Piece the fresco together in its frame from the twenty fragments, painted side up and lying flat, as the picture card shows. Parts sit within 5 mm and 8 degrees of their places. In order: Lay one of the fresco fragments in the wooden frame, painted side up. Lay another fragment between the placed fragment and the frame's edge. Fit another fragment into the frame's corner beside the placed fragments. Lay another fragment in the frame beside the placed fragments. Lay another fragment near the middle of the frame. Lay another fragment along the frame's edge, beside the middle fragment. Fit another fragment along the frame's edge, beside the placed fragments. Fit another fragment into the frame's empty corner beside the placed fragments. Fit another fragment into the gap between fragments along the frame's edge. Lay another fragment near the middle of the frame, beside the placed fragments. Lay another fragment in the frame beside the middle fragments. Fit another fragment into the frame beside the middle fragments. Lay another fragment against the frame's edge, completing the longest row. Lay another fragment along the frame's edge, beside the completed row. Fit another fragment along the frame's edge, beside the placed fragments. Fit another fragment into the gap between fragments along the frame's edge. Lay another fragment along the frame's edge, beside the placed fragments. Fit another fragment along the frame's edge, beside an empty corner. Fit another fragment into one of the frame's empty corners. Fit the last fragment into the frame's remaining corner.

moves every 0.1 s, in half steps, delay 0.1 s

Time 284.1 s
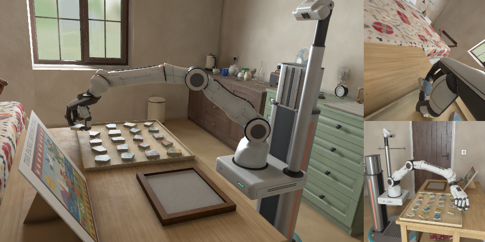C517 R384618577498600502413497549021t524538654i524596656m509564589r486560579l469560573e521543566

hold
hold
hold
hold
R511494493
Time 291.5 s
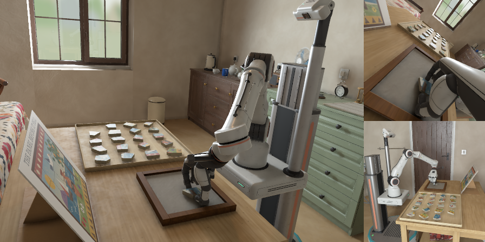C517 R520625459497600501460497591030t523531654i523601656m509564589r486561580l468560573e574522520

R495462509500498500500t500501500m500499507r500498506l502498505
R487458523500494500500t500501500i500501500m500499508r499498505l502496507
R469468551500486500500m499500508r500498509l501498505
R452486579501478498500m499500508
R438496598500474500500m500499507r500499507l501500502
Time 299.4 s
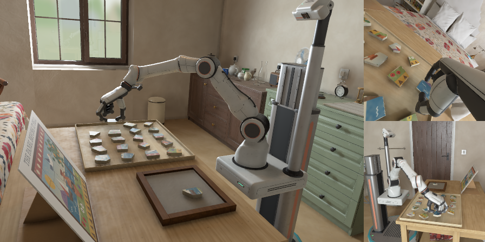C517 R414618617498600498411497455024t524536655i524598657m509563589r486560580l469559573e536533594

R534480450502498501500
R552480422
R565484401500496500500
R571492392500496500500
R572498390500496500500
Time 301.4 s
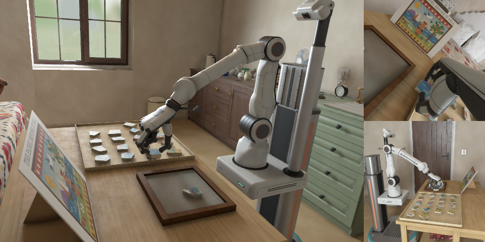C517 R484614509497600500416498446024t524536655i524598657m509564589r486561580l469559572e598507570

R570498390496496499500
R569498392497496497500
R569498392497496497500
R569500392499496497500
R569500392498496499500
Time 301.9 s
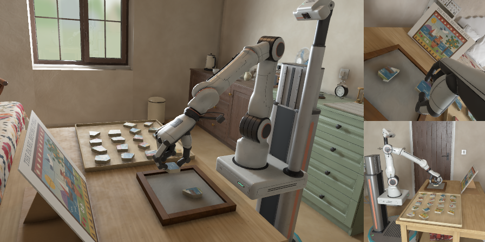C517 R504614479497600500418498443024t524536655i524598657m509564589r486561580l469559572e595507570

R567500391496496499500
R566506397497496497500
R558510407
R546510426
R533508447498498499500
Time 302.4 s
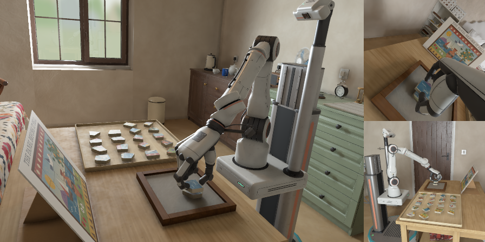C517 R521615453498600500419498441024t524536655i524598657m509564589r486561580l469559572e589507561

R520506471
R509502486
hold
R500498500496498499500
hold
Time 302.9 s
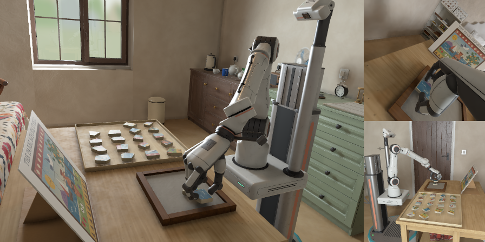C517 R526617445498600500420498440024t524536655i524598657m509564589r486561580l469559572e588507556

hold
hold
R499498504
hold
hold
hold
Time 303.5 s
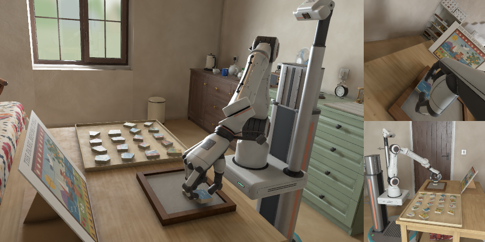C517 R526617445498600498420497440024t524536655i524598657m509564589r486561580l469559572e588507556

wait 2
R499498504
R498500506
hold
Rt501512496i501490497
R499496502502500501500
hold
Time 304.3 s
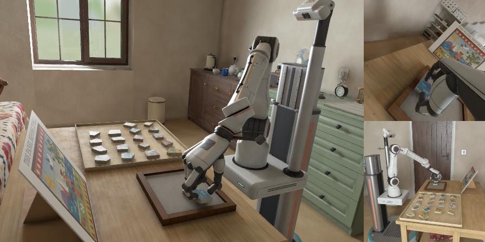C517 R526617446498600498420497440024t524536655i524598657m509564589r486561580l469559572e588507556

R499500502502502501500
R499502502502502501500
R499504502502502501500
R499504502
R499506502502500501500
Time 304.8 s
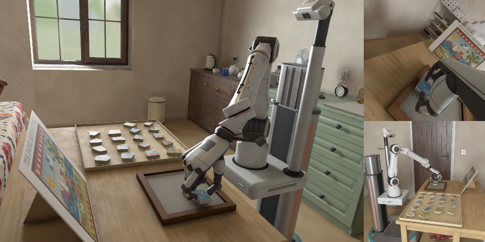C517 R525618446498600501419498441024t524536655i524599657m509564589r486561580l469559572e587508555

R499508504
R499508504
R498506506
R500506506
R501510504
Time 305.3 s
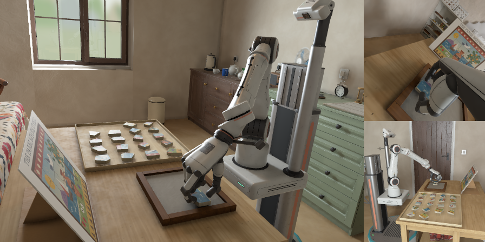C517 R525621446497600501419499441024t524536655i524599657m509564589r486561580l469559572e587508554

R499510502
R499506502
R499502502
hold
R501500503
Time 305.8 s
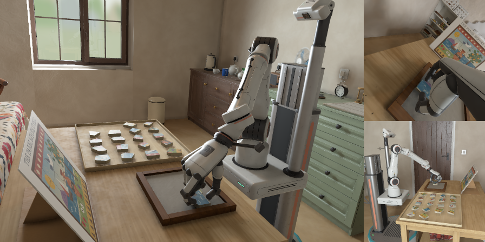C517 R525623446497600501419499441024t524536655i524599657m509564589r486561580l469559572e587508553

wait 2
Rt500509497i501491497
Rt500503499i500496499
Rt500499500i500501500
hold
Rt500498500i500503500
Rt500497500i500503500
hold
Rt500498500m500498507r500498505l500499502
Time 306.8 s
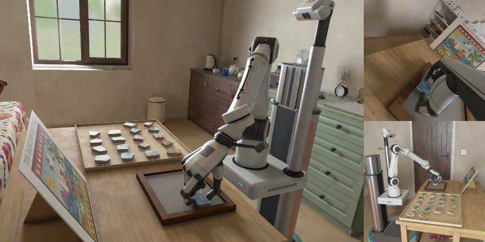C517 R525623446497600501419499441028t524534655i523602657m509564589r486561580l469559572e587508553

Rt499498500i500500499m500499508l501497508
R499492502m500499508r500496506l500498505
R499484502i500499500m500500509r500498507l501497505
R495474509m500500508r500499506l501498504
R487472521500502500500m500500506r500500506
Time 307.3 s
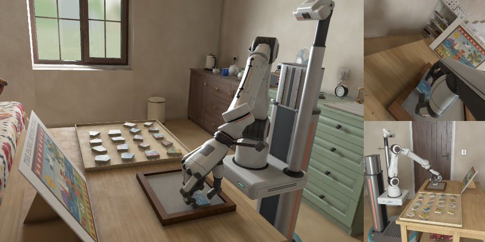C517 R525621446497600501419498441029t523532655i523602656m509562601r486557588l469555579e587508555

R468480549500504500500r500500503l501500503
R450492579500506500500r500500503
R435498599498508499500m500500501l500501502
R431498608498510499500
R427498611500510500500
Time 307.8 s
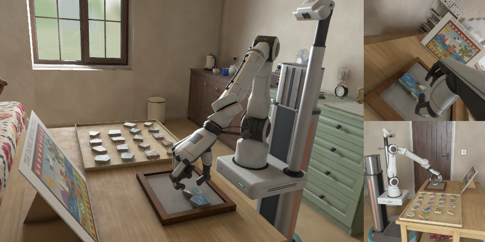C517 R514617462498600500417498444029t523532655i523601657m509562605r486557594l470555584e590507563

R427498611502510501500
R427500611501510503500
R427500611501510503500
R427498613502510501500
R427498611502510501500
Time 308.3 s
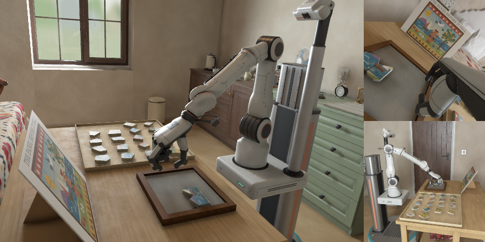C517 R492617495498600499412498453029t523532655i523601657m509562605r486557594l470555584e596507569

R426498611504510501500
R426498611503510503500
R426498611501510503500
R427500613502510501500
R425500613502510501500
